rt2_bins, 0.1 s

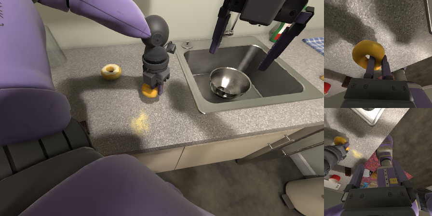R 323 56 269, 0 0 -100, 0 -100 0, 68. L 327 231 73, 0 0 -100, 1 -100 0, 15. Camera 100 45 381, 47 34 -82, 59 -81 0

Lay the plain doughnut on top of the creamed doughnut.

0 128 128 128 128 128 128 0 128 134 129 128 128 128 187
